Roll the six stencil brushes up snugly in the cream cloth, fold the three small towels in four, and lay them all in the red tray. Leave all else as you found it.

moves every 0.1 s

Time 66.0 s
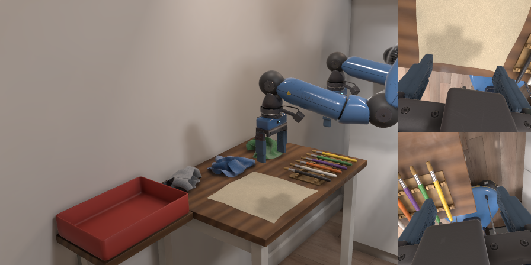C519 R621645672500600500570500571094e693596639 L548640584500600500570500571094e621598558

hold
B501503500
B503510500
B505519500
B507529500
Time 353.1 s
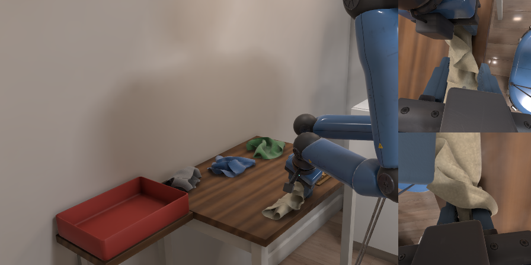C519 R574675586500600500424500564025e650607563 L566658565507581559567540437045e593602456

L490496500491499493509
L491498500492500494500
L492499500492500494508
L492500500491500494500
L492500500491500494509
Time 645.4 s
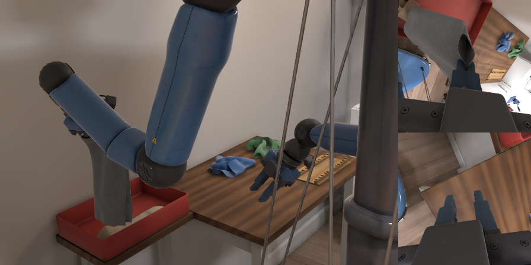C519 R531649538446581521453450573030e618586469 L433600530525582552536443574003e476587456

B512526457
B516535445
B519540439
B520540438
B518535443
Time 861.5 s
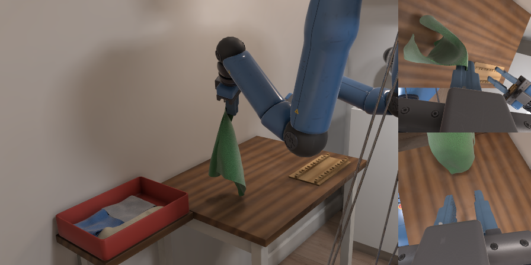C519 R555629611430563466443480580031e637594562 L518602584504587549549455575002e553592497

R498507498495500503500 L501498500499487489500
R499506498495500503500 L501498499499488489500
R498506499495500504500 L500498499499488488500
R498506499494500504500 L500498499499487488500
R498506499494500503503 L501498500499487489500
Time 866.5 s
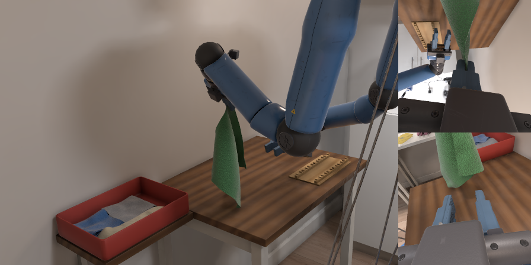C519 R550645608419525447445500583034e630592577 L518598584527576559430474566002e550592497

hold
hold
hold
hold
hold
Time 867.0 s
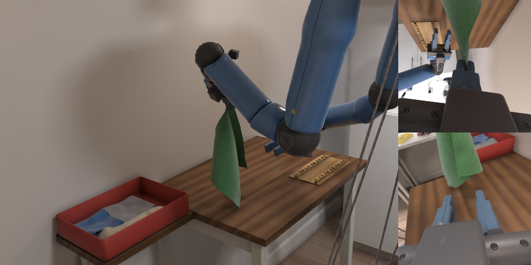C519 R550645608419525447445500583034e630592577 L518598584527576559430474566002e550592497

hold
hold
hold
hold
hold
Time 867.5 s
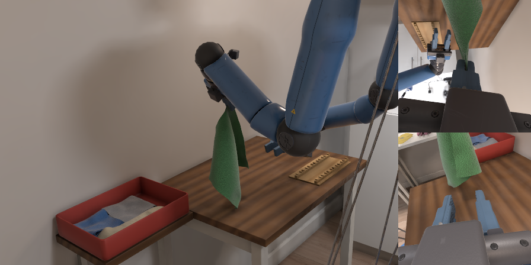C519 R550645608419525447445500583034e630592577 L518598584527576559430474566002e550592497

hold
L500499500500499500500
R498501499500503501500 L500499501498493500500
R497501498500507501500 L500500503496487500500
R497501496500508501500 L500500504495484500500
R497500497500508501500 L500498504495483500500
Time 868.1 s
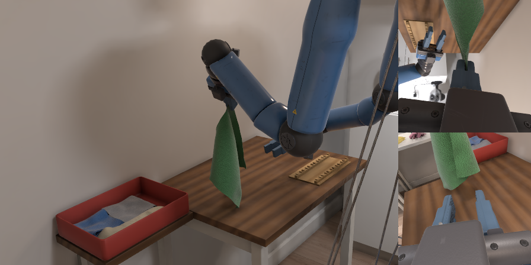C519 R549645607415524453452500588034e632593573 L518598585518579559420477555002e552592497

R497501498500508501500 L500499503495483500500
R497501497499508501497 L500499504495484500500
R497501497499508500497 L499500504495484500500
R497501497500508500500 L499499504495484500500
R497501497500508501500 L500499503495484500500
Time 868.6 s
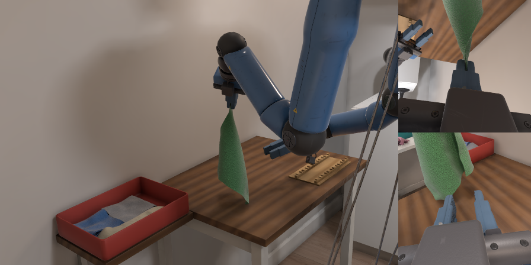C519 R547646606409523465464500593031e636594565 L518598587502584554407481533002e553592499

R497501498500509501500 L501499503495483500500
R498501498500509501500 L501500502495483500500
R498501497500508501500 L500500502495484500500
R497501497500508501500 L500500503495484500500
R497501497500508501500 L500499503494484500500
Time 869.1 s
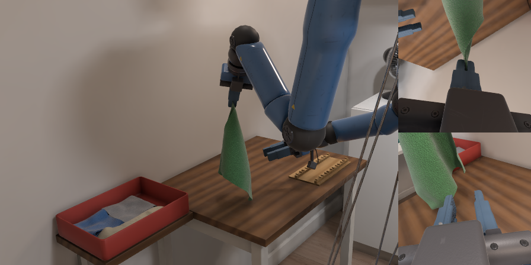C519 R546647604404521481481500598031e640594557 L518598588485589543401483501002e554591504

R498501498500508501500 L500499502494484500500
R499501498499507500500 L501499502495485500500
R499501499500505500500 L501500501497491500500
hold
hold
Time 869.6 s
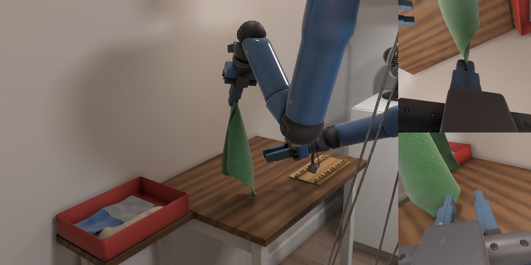C519 R545647603403521491491500600031e643594554 L519597589477592532403482483002e554589509

hold
hold
hold
hold
hold
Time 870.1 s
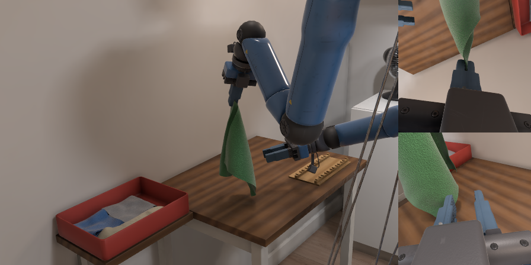C519 R545647603403521491491500600031e643594554 L518597589478592532403482483002e554589509

hold
hold
hold
L500499500500499500500
hold
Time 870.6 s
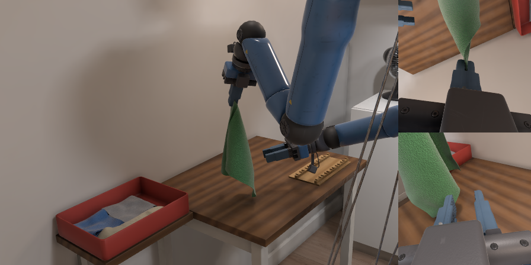C519 R545647603403521491491500600031e643594554 L518597589477592532403482482002e554589509

hold
hold
hold
hold
hold
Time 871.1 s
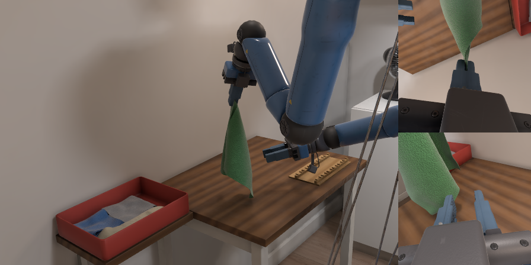C519 R545647603403521491491500600031e643594554 L518597589477592532403482482002e554589509

hold
hold
hold
hold
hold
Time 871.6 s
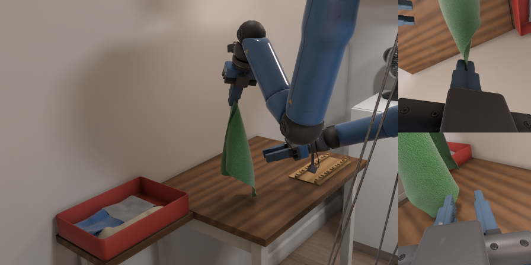C519 R545647603403521491491500600031e643594554 L518597589477592532403482482002e554589509

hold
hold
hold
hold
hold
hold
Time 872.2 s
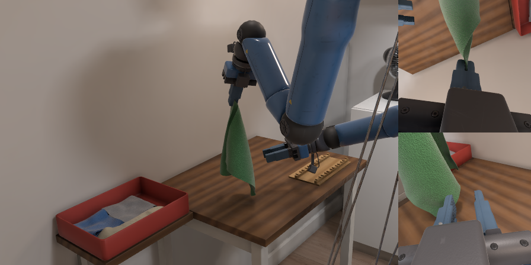C519 R545647603403521491491500600031e643594554 L518597589477592532403482482002e554589509

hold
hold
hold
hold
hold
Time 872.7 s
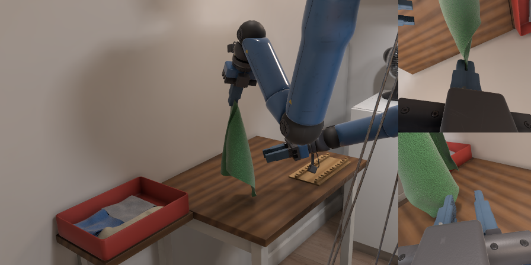C519 R545647603403521491491500600031e643594554 L518597589477592532403482482002e554589509

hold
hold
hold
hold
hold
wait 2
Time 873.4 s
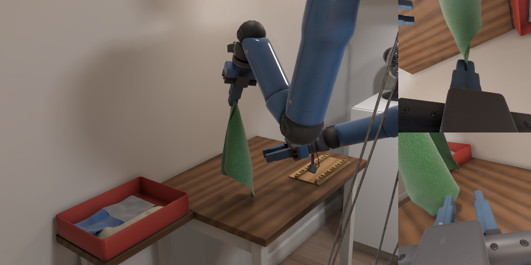C519 R545647603403521491491500600031e643594554 L518597589477592532403482482002e554589509

R496499503501493501497 L504500499500501500500
R493499506503487501500 L508500498500503500500
R492499508503485500500 L509500498500503500500
R492499507503485500500 L510500498500503500500
R493499506504486501500 L510500497500503500500
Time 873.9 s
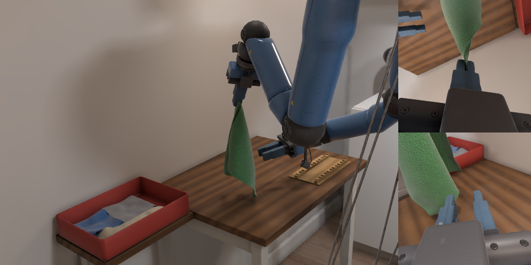C519 R542647606405520475473496596028e635594566 L522597588478592533403482486002e555590507

R493500504504486501500 L510500497500503500500
R490500498503485502500 L511500496500504499500
R487500492503485503497 L512499496500504499500
R484501487504485503500 L512499497500504500500
R483501485504486502500 L511500498500504500500
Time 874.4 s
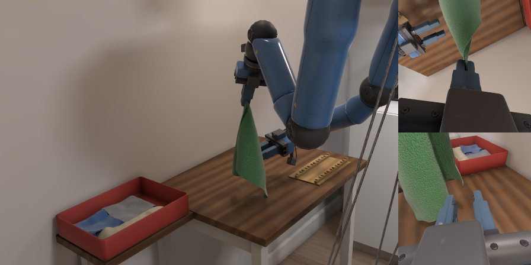C519 R535647604416519449446487583028e623589582 L528597587481592535402483493002e557591505

R489500490502492501500 L507500498500503500500
hold
R500500499
hold
L500500500
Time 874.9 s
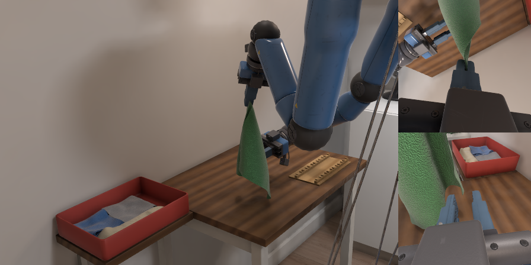C519 R532647601420519443441485579025e619588585 L530597586482592535402483496002e558591504

hold
hold
hold
hold
hold
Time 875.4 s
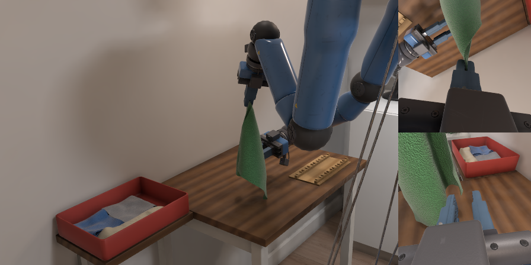C519 R532648601420519443441485579025e619588585 L530597586482592535402483496002e558591504

hold
hold
hold
hold
hold
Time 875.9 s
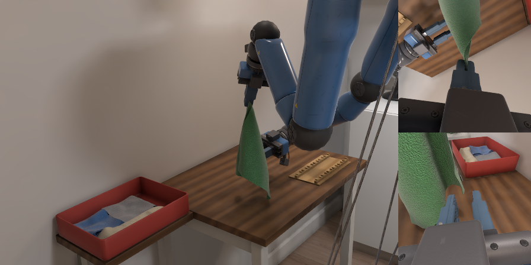C519 R532648601420519443441485579025e619588585 L530597586482592535402483496002e558591504

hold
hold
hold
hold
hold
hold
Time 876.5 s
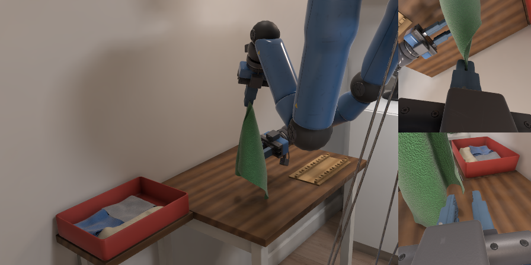C519 R532648601420519443441485579025e619588585 L530597586482592535402483496002e558591504

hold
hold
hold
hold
R495501494500499501500
R490502488500498502497
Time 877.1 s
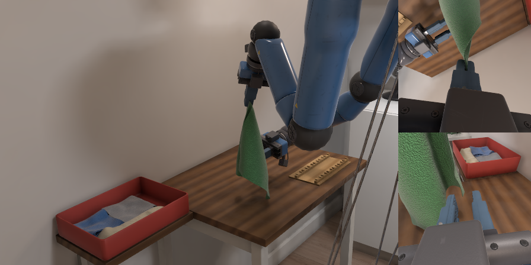C519 R531648600420518443440484578025e618587585 L530597586482592535402483496002e558591504

R488503486501498502500
R488503486
R489502489500499501500
R490502491
R490502492
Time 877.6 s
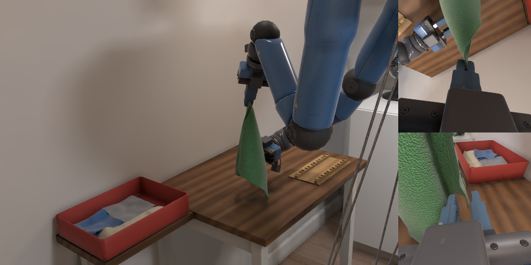C519 R525649593421517441439483577022e613586586 L530597586482592535402483496002e558591504

R491502492
R491502493499501501500
R492502493
R495501496
R498500499
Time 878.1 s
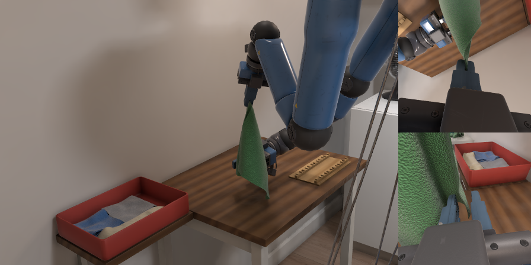C519 R521650590420515441439483578022e608584587 L530597586482592535402483496002e558591504

hold
hold
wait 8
R500499500500500500478
hold
hold
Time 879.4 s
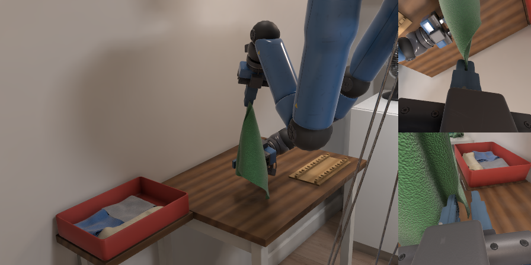C519 R521650590420515441439483578022e609584587 L530597586482592535402483496002e558591504

hold
hold
hold
hold
hold
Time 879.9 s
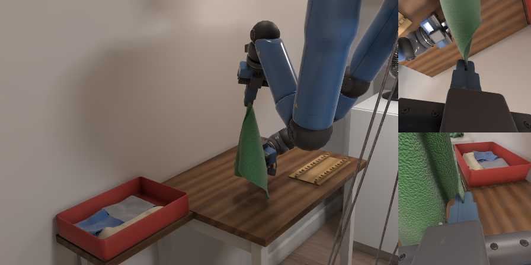C519 R521650590420515441439483578002e609584587 L530597586482592535402483496002e558591504

hold
hold
hold
R499500500
hold
hold
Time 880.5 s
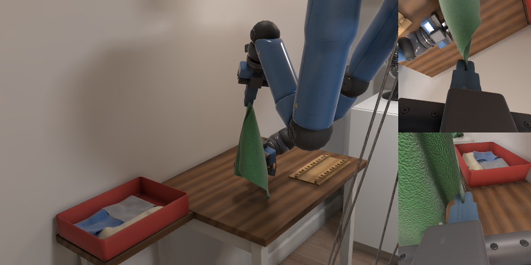C519 R520650590420515441440483578002e608584587 L530597586482592535402483496002e558591504

hold
hold
hold
hold
hold
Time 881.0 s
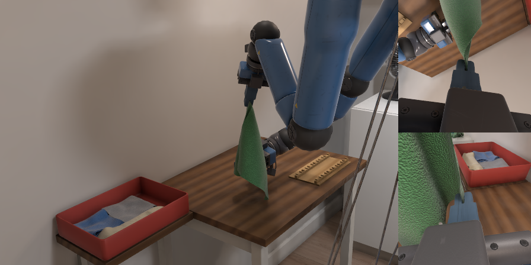C519 R520650590420515441439483578002e608584587 L530597586482592535402483496002e558591504

hold
hold
hold
R503496501503500497500 L498500498502504499500
R505492502506500495500 L497501497505507498500
R507490502507501494500 L496501496506508497500
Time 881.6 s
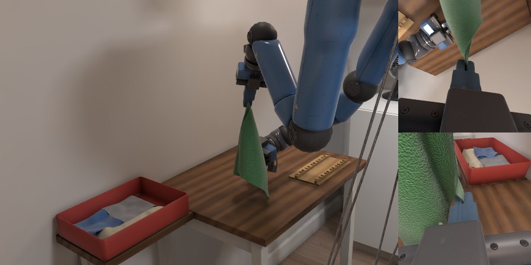C519 R521649591421521442439482577002e614587582 L529598586486591539401484501002e557592501

R508488502507501492500 L495502494507510497500
R509486503509501490500 L494503494508512497500
R510484505510501490500 L494503494508513497500
R510484505510501490500 L494503494509513496500
R510484505510501490500 L494503494509513496500
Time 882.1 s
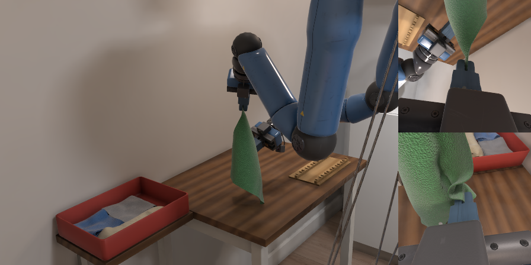C519 R526642593425542449437481575002e626592571 L526599583500585552402488518002e558593493

R510484505510501490500 L495503494508514497500
R511484505509501490500 L495503494508514497500
R511485505510501490500 L495503493509513496500
R511484506511502491500 L494503493510510497500
R512483506512503491500 L494504494512507499500
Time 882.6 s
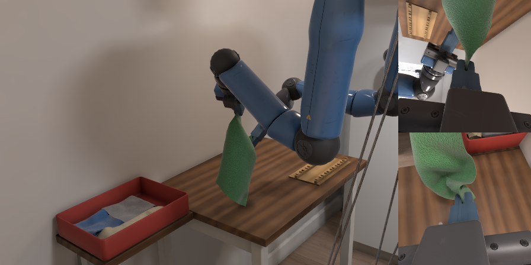C519 R533633596435567463435478573002e631593566 L523601579521573565410489541002e558594488

R513482506513503491500 L495505494513506500500
R513482506514503491500 L495505494513506501500
R513482505514503492500 L495504494513506501500
R513482506513503492500 L495505494513506500500
R513482507513503491500 L494506494513506500500
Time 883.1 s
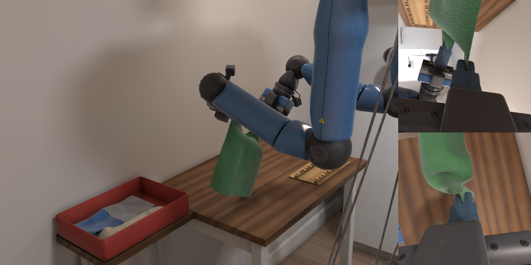C519 R540623599446583486436470571002e635594562 L520604576529555578415478547002e563594482

R513481507513503491500 L495506494513506500500
R514480506513503491500 L495506494513506500500
R514480506513503491500 L496505493512506500500
R514480506513503491500 L496505493512506500500
R514481506513503492500 L496505494512506500500
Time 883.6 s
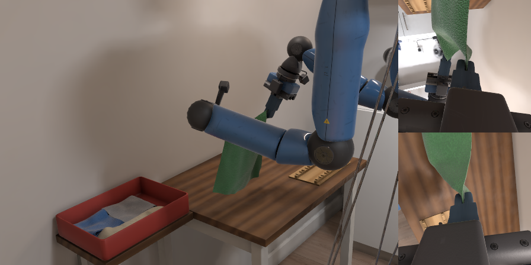C519 R548612603461592511434464567002e633594562 L518607572539535585420466550002e563594482

R509487504509502495500 L497504496508504500500
R503495502503501498500
hold
hold
hold
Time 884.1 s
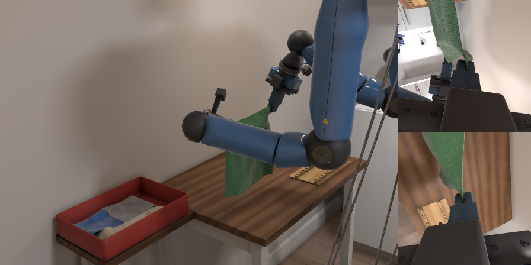C519 R550609604466592519434462565002e633594562 L517608571542529586422463550002e562594483

hold
hold
hold
hold
hold
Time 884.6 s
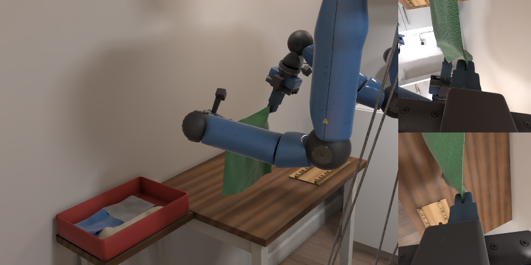C519 R550609604466592519434462565002e633594562 L517608571542529586422463550002e562594483

hold
hold
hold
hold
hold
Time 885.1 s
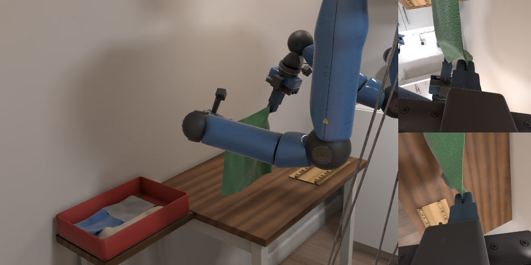C519 R550609604466592519434462565002e633594562 L517608571542529586422463550002e563594483

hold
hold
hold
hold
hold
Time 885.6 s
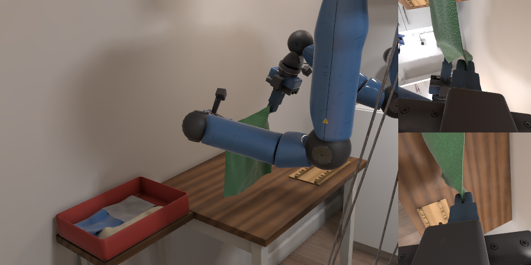C519 R550609604466592519434462565002e633594562 L517608571542529586422463550002e562594483

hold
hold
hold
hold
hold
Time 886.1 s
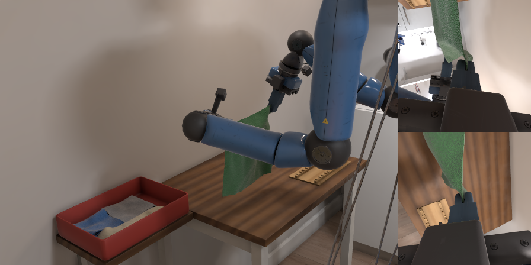C519 R550609604466592519434462565002e633594562 L517608571542529586422463550002e562594483

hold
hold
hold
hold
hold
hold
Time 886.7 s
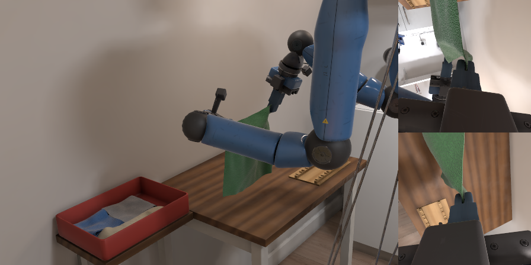C519 R550609604466592519434462565002e633594562 L517608571542529586422463550002e562594483

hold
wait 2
R501500500 L499500499
R502500502 L498500498
R503500503 L497500497
R503500503 L497500497
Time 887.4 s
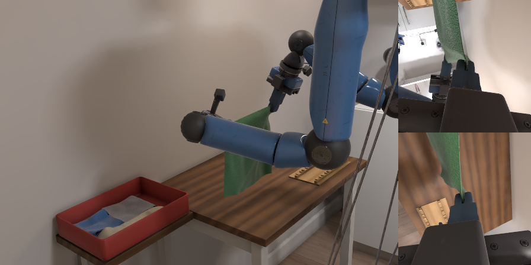C519 R551609605466592519434462565002e633594562 L516608570541529586422463550002e562594483

R503500503 L497500497
R503500503 L497500496
R503500503 L497499496
R504500503 L496499496
R500499499 L500500501
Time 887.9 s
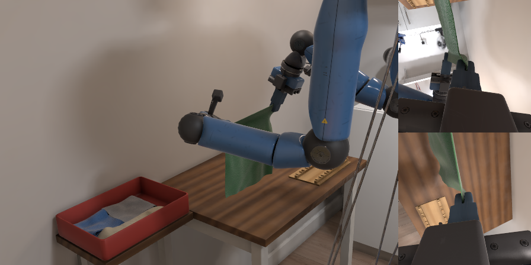C519 R552609606465592518434462565002e634594562 L515608569542528586422463550002e562594483

hold
hold
R500500500
hold
hold
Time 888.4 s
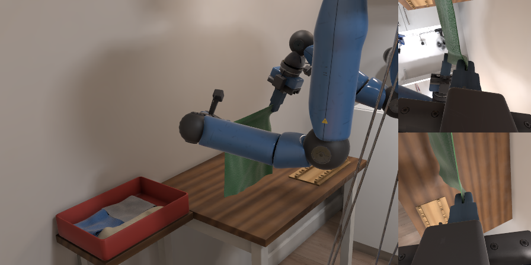C519 R552609606466592519434462565002e633594562 L515608570542529586422463550002e562594483

hold
hold
hold
hold
hold
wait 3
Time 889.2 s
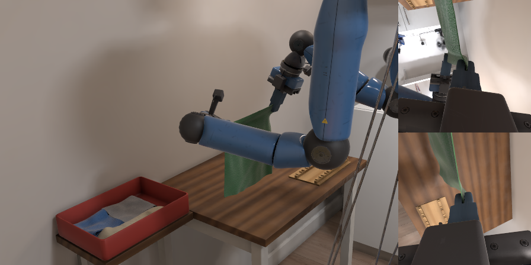C519 R552609606466592519434462565002e633594562 L515608570542529586422463550002e562594483

R500500490501500500500 L500500489501501501500
R499500479 L499500479
R499500475501500501500 L500501476501500501500
R499501475501500501500 L500501476501500502500
R500502477501500501500 L500501477
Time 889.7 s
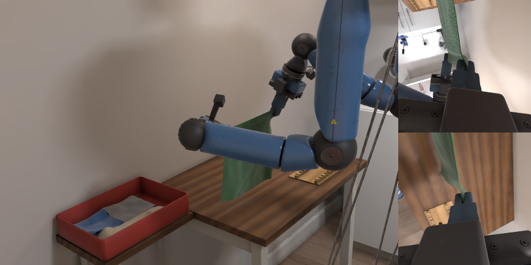C519 R551610595465591521435461565002e637594560 L515608559541528587423460550002e565594481

R500501478501500501500 L500502478500500501500
R500502479501500501500 L501502479501500501500
R500502480 L501502480
R501501480500500501500 L501502480500501502500
R502502480501500501500 L501502481
